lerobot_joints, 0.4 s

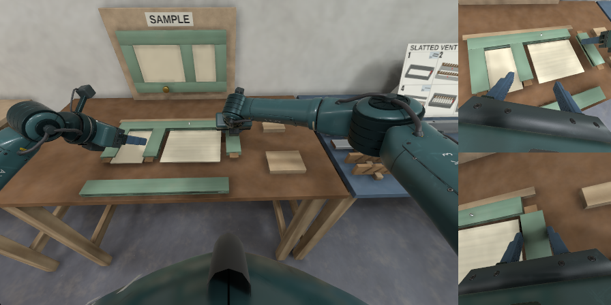R joints 86 7 -104 64 -123 57 69, 662 -12 63, 61 3 -80, 5 -100 0, 49. L joints 26 55 -17 114 -120 69 7, 525 285 141, 64 -30 -71, -43 -90 0, 81. Torso joints 357. Base. Head 0 45. Camera 111 0 487, 71 0 -70, 0 -100 0
{"right_j1.pos": 85.8, "right_j2.pos": 7.4, "right_j3.pos": -103.9, "right_j4.pos": 63.7, "right_j5.pos": -123.2, "right_j6.pos": 56.6, "right_j7.pos": 69.1, "right_grip.pos": 45, "left_j1.pos": 25.9, "left_j2.pos": 55.2, "left_j3.pos": -16.7, "left_j4.pos": 114.3, "left_j5.pos": -119.9, "left_j6.pos": 68.9, "left_j7.pos": 6.6, "left_grip.pos": 73, "t1.pos": 356.6, "forward.pos": 0.0, "left.pos": 0.0, "turn_left.pos": 0.0, "pan.pos": -0.1, "tilt.pos": 44.7}

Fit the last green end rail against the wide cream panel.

{"right_j1.pos": 83.4, "right_j2.pos": 5.8, "right_j3.pos": -104.8, "right_j4.pos": 62.8, "right_j5.pos": -125.4, "right_j6.pos": 56.3, "right_j7.pos": 72.1, "right_grip.pos": 36, "left_j1.pos": 25.8, "left_j2.pos": 55.2, "left_j3.pos": -16.7, "left_j4.pos": 114.3, "left_j5.pos": -120.0, "left_j6.pos": 68.9, "left_j7.pos": 6.6, "left_grip.pos": 73, "t1.pos": 356.6, "forward.pos": 0.0, "left.pos": 0.1, "turn_left.pos": 0.0, "pan.pos": -0.1, "tilt.pos": 44.7}
